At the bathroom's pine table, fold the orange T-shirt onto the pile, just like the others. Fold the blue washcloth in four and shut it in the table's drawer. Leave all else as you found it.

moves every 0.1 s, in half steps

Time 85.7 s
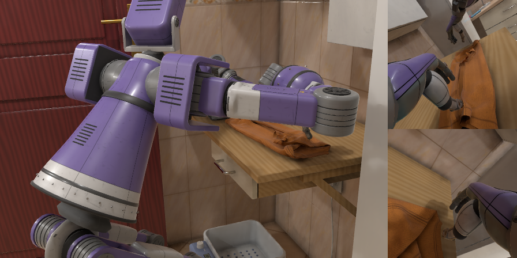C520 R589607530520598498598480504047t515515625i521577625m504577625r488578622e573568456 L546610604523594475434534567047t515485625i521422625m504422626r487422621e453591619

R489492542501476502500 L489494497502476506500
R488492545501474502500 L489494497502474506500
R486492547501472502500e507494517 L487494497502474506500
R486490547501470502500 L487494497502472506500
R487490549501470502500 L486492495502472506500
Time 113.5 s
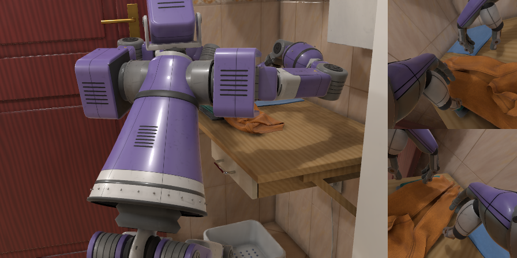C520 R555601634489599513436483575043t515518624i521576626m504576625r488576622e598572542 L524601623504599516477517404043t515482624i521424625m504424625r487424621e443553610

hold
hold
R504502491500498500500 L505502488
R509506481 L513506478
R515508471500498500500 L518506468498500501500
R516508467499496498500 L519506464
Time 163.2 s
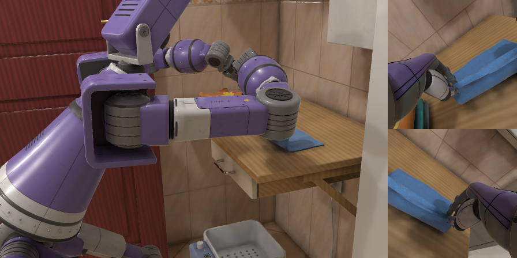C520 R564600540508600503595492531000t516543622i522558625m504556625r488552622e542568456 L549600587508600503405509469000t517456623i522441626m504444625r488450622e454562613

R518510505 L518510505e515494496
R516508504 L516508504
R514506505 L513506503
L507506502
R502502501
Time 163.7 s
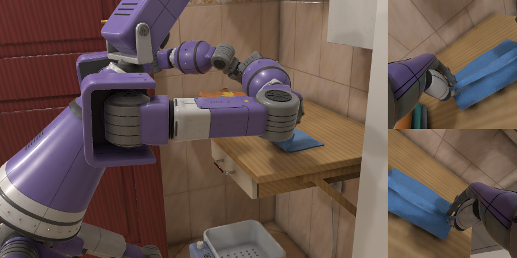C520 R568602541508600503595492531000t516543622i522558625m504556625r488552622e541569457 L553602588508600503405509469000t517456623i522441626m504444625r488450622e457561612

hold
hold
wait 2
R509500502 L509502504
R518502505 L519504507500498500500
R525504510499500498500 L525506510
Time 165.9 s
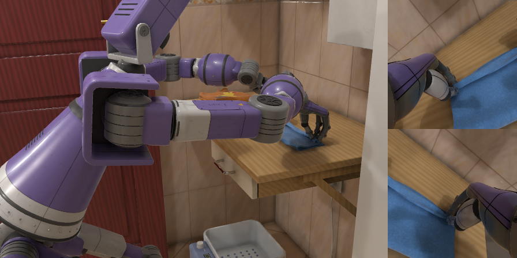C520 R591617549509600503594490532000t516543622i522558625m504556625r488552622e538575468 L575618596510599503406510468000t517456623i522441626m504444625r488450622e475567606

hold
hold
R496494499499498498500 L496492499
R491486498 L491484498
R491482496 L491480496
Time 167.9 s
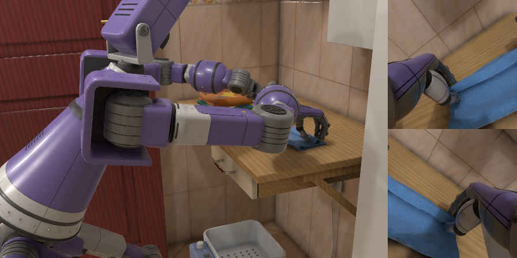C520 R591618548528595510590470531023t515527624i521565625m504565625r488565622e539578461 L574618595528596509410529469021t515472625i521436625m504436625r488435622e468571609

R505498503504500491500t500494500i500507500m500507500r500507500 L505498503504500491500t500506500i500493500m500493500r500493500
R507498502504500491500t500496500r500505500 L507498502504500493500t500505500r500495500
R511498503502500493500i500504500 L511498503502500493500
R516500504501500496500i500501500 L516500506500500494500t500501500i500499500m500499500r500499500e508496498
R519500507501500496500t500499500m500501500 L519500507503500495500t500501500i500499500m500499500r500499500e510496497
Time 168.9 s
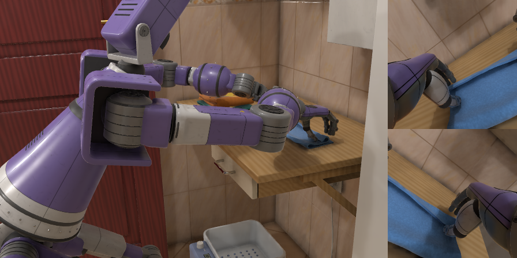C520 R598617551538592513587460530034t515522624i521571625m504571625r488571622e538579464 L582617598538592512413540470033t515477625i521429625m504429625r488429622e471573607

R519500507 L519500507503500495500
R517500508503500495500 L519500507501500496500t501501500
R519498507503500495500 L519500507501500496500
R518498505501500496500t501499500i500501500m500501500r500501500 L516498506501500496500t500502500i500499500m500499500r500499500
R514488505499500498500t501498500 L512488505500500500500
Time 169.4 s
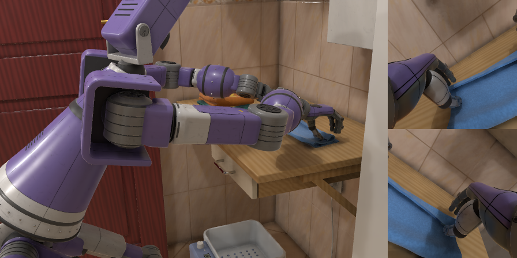C520 R603617553541590514585457530035t515522624i521572625m504571625r487573622e537579467 L587616600541590513415543471035t515479625i521428625m504429625r488427622e474574606

R507478504499500502500t501497500i500501500m500502500r500501500 L507478504t500502499i500499500m500498500r500499500
R504470501499500504500t500498500i500501500 L505470503499500504500t500501500
R504470501498500507500i500501500m500502500r500501500 L504470501498500507500i500499500m500498500r500499500
R504470501498500507500 L504472501498500507500
R503472503 L505472503499500504500
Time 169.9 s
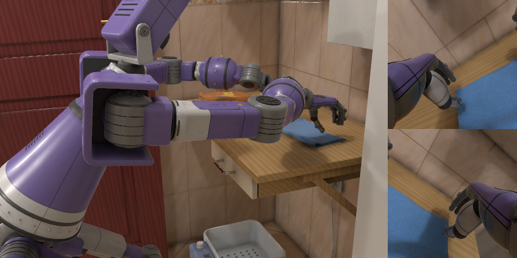C520 R605609554537592513587461530039t515520624i521573625m504574626r487574622e538575469 L588609600537592512413538470039t515480624i521427625m504426625r487426622e476570605

R502482501499500502500 L502482501499500502500
hold
L500500500
hold
R500502500t500501500m500499500 L502500499t500499500i500501500m500501500
R507510504501500498500 L509508502503500497500
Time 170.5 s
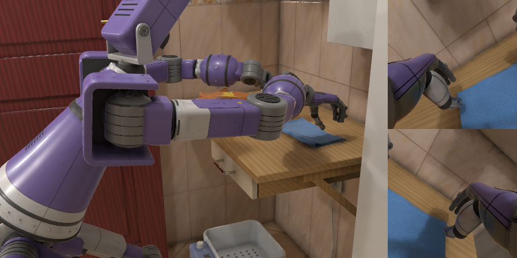C520 R605608554536592512587462531039t516520624i521573625m504574626r487574622e538574470 L589608600536593512413538470038t515480625i521427625m504426625r487426622e476568605

R515518508505500495500r500499500 L518518503505498495500r500501500
R520522511504500493500t500505500i500497500m500498500 L522524506504498493500t500499500m500501500
R522520513504500491500t499502500i500498500r500498500 L524520506504500491500r500502500
R522520513504500491500t500505499i500497499m500498499e490506524 L524520506504500491500t500495499i500503499
R522520511504502491500t499500500i500499500m500499500r500498500 L522520506504500491500t500498500i500502500m500502500r500502500
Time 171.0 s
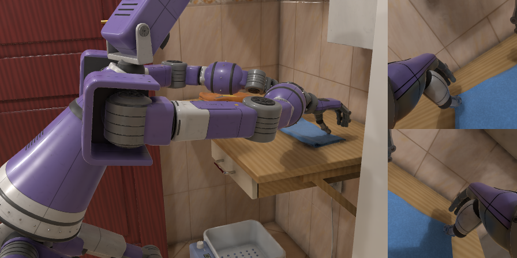C520 R611613557543589515584455529031t515524624i521570625m504571625r487572622e535577474 L595613602542589515416545471034t515477624i521429625m504428625r487428622e480573602

R514516506t500503500i500498500m500499500 L514518505t500495500i500503500
R503518503t500499501i500500501r500498500 L502516501t499500500i500501500m500502500r500502500
R498516501t500503500i500499500m500499500 L498516501t500497500i500502500
R498516499t500499500 L498516499t500501500i500500501m500501500e500502500
R495510497 L496510499i500499500
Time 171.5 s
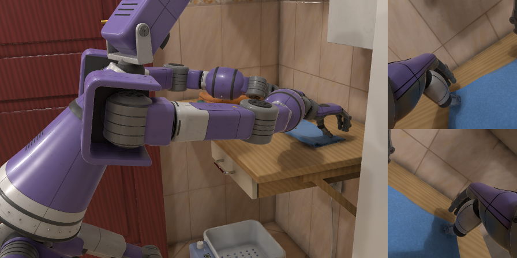C520 R611617557544588515584453528029t515526624i521569625m504570625r487570622e534579476 L596617602544588516416547471029t515474624i521431626m504430625r488430622e481576601

R493504496 L493502496
R486502494497500505500t500497500 L484502494497500505500t500502500
R479502491497500511500 L479502491496500509500
R477500492495500514500 L477500492495500514500t500503500
R475502492495500514500t499497501 L476502490495500514500i500501500
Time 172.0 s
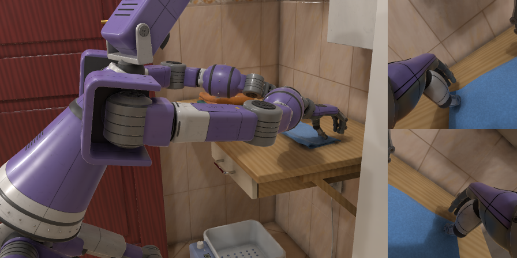C520 R606618556538592513587460529030t515525624i521569625m504570625r487570622e535579473 L591618600538592513413540470030t515475624i521430625m504430625r488430622e479574603

R475502490495498512500t499497501 L475502490495500514500t500503501
R476502490495500512500 L475502490495500514500
R476502490495500514500t500497501 L476502490495500514500
R475504490495500514500t500497501 L477504492495500514500
R475504490495500514500e506490490 L475504490495500514500
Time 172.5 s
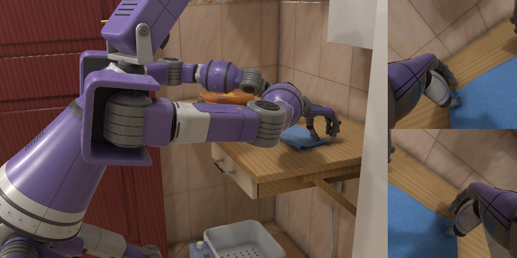C520 R599618553527596510591471531030t515525625i521569625m504570625r487570622e537578469 L584618598526596510409528469030t515476625i521431625m504430625r488430622e476571604

R475504492495500514500 L475502490495500512500
R475502490495500514500t500496500 L475502490495500512500
R475502490495500514500 L475504492495500514500e495484504
R476504490495500512500 L476504490495500514500
R477504492493500512500t501497500 L476502490495500514500
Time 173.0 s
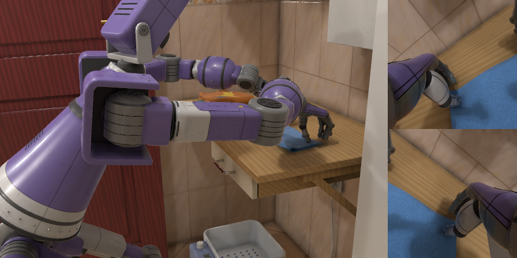C520 R592619550516599506593483532031t515523624i521569625m504570625r487570622e538576467 L577619595515599506407516468030t515476625i521431625m504430625r488430622e474568606

R484504494494500514500 L484504494495500514500
R491502496495500514500 L491502496495500512500
L498502499496500509500
R500502500t500499500
L500500500500500500500
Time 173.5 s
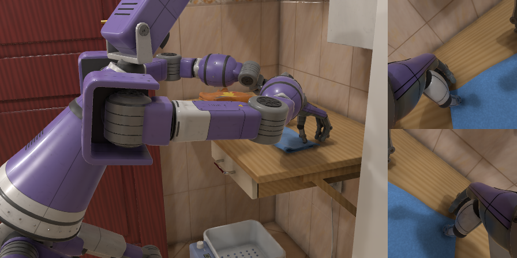C520 R590619549508600503594491532032t515522624i521569625m504570625r487570622e538575468 L575619594507600503406508467031t515476625i521431625m504430625r488430622e475567605

Lt500502500
Rt500500501
R500500500 L500500500
R499492498500498500500 L498484501500506500500
R499484496500496500500t500501500 L496468501500512500500t500500499
R497476497500496500500 L494468502499516498500
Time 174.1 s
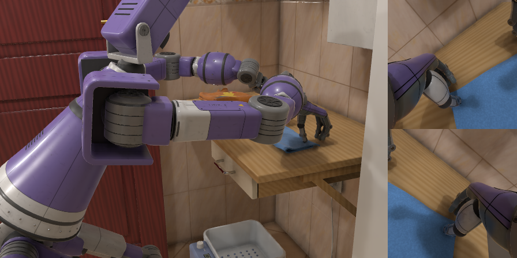C520 R590618549508600503594491533032t515523625i521569625m504570625r487570622e538575467 L574616594508600503405508471032t515478624i521431625m504430625r488430622e474566606

R496472495500496500500t500499499i500502500m500502500r500502500 L492478500499520498500t500501500i500498500m500498500r500498500
R495474489500494500500 L492488500500522500500t500501500
R495478481500490500500i500502500r500503500 L492492500500524500500t500503500i500496500m500496500r500496500
R493482473500486500500t500497500i500503500m500502500r500503500 L490496501500526500500t500502500
R491482467500486500500t500497500i500503500m500503500r500503500 L488496501500528500500t500503500i500497500m500497500r500497500
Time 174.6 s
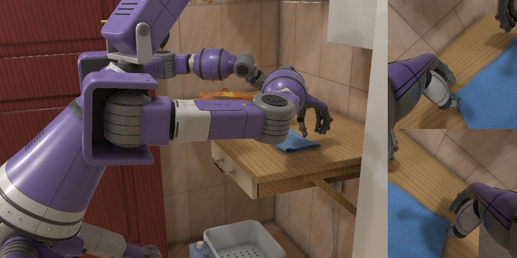C520 R588612545508600504591491540035t515522624i521572625m504572625r487573622e540573461 L572612594509600501401509491038t515480624i521427625m504427625r487427622e470565608

R488482466500484500500t500496500i500504500m500504500r500503500 L488496501500530500500t500503500i500497500m500497500r500497500
R488482466501484502500e511488449 L489494499500532500500i500497500r500497500
R489482461501482502500e508488448 L487494499498534501500t500502500m500498500e493498504
R489482461498482501500 L488494501498534501500
R489478460500482500500 L488494501500534500500
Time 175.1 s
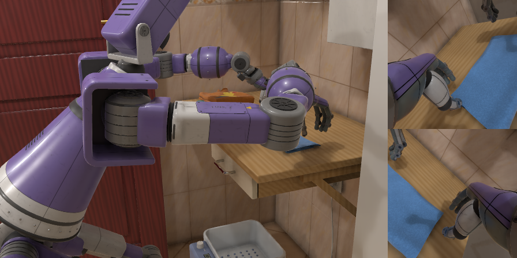C520 R585607536508600505584491554043t515518624i521576625m504576625r487576622e542571447 L569611594509600498403509521044t515483624i521424625m504423625r487423622e468565609

R487480460501482502500 L485498500501536502500
R487480460501482502500 L485494500501536502500
R487482462500482500500 L487494499500536500500
R487488466500482500500 L487498499499536498500
R488494470500480500500 L487502497499536498500
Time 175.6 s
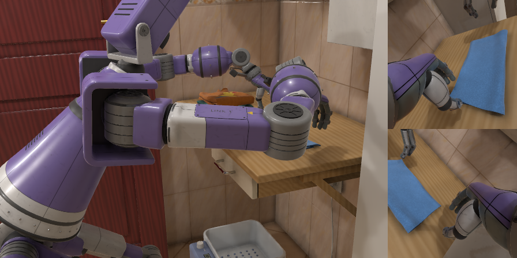C520 R582602526507600506574491567043t515518624i521576625m504576625r487576622e542570434 L565610594508600495415509551044t515483624i521424625m504423625r487423622e469567608

R489496476498480501500 L489506497500534500500
R489496476499482502500 L491504496500534500500
R489496476501484502500 L491506498498534501500
R487498477500484500500 L489506499498532501500e522500490
R488498478500484500500 L491504496500530500500
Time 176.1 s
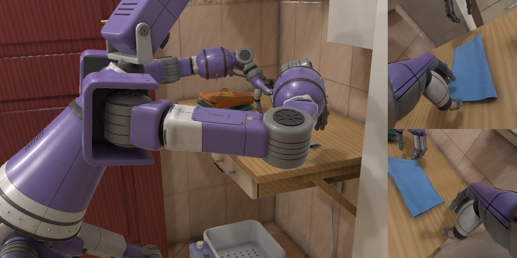C520 R578601519506600507562491578043t515518624i521576625m504576625r487576622e540571426 L562611593507599492434510575044t515483624i521424625m504423625r487423622e474569606

R490496480500484500500 L491502498500530500500
R491496482501486502500 L491504498500528500500
R493498481501488502500 L493504498500524500500
R493498483500488500500 L493506498500522500500
R493498483500488500500e495494483 L493510498500522500500
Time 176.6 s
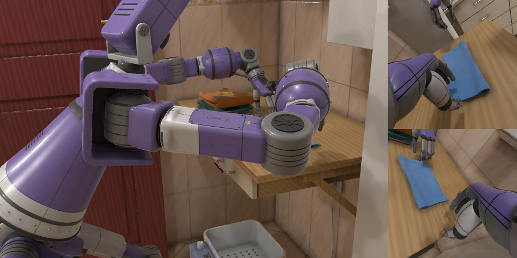C520 R576600514505600508551491585043t515518624i521576625m504576625r487576622e539572420 L560612593505599491455511589044t515483624i521424625m504423625r487423622e479570603

R492498488500490500500 L496518499500520500500
R493498490500492500500 L499524498498516501500
R496498493 L500520500
L500508500500502500500
hold
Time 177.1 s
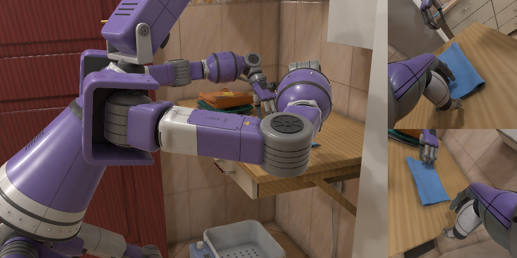C520 R575600512504600508546491588043t515518624i521576625m504576625r487576622e538571418 L559616592504599489465512593044t515483624i521424625m504423625r487423622e483572600

hold
L500504500
L501506498
L501510496
L501510496501502502500
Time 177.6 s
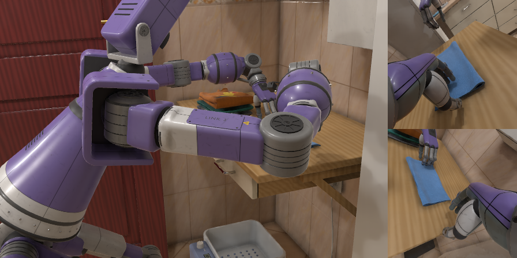C520 R575600512504600508546491588043t515518624i521576625m504576625r487576622e538571418 L559617592504599489465511593044t515483624i521424625m504423625r487423622e483572600

L501510498
L501508498
hold
hold
hold
L499502498
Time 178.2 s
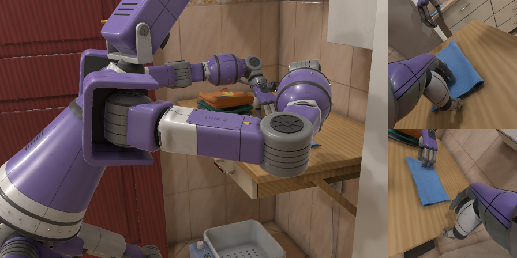C520 R575600512504600508546491588043t515518624i521576625m504576625r487576622e538571418 L559619591503599490466511593044t515483624i521424625m504423625r487423622e484573600

L499504498
L500506500
L502506499
L502506499
L500506500
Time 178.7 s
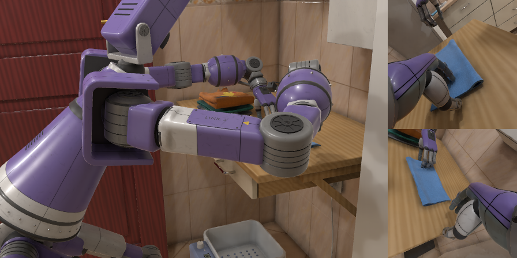C520 R575600512504600508546491588043t515518624i521576625m504576625r487576622e538571418 L560620591503599489466511593044t515483624i521424625m504423625r487423622e484573599

L500506500
L500508500
hold
Lt501501501
hold
Li500499500
hold
L499508498t500498500i500501500m500501500r500505500
Lt501492499i500505500m500502500r500506500
L501506496t501485497i500508499m500504499
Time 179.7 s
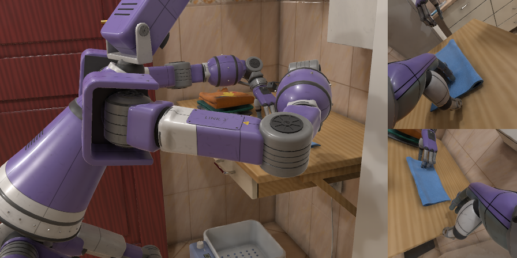C520 R574600512504600508546491588043t515518624i521576625m504576625r487576622e538571418 L560620591503599490466511593043t515483625i521425625m504424625r487427622e484573599

Lt502477495i500511498m500506499
L503504495t502479495i499512498m500507499r500503500
L501504498t501486496i499510498m500507499r500504500
L501504498t501491497i500509498m500507499r500505500
L501504498t500495499i500507499m500506499r500505500
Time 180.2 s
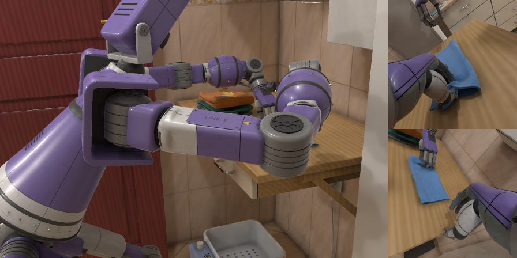C520 R574600512504600508546491588043t515518624i521576625m504576625r487576622e538571418 L560621590503599489466511593008t517458619i520437623m504433624r488433622e484574599

L501504496t500495499i500507499r500504500
Lt500495499m500504500r500503500
L501506498t500493498i500507498m500504500r500503500
L501506496t500492498i500508498m500504500r500503500
L501506496t500492497m500504499r500503500
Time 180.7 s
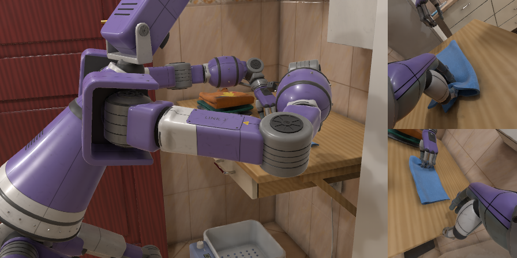C520 R574599512504600508546491588043t515518624i521576625m504576625r487576622e538571418 L561621589504599489466511593003t517457620i521439624m504438624r488439622e484574599

L501506498t500491497i500509498m500504499r500502500
L501506496r500502500
L501506496i500509497m501504499
L501506496t500490496i499510497r500502500
L503506495
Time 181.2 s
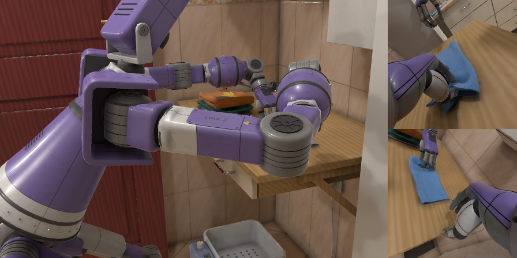C520 R574600512504600508546491588043t515518624i521576625m504576625r487576622e538571418 L561621588504599489466511593002t517457621i521440624m504440623r488442622e484574599

Lt500489496m500504499
L501506498
L501504498i500510497
L501506498t501488496m500504499r500501500
hold
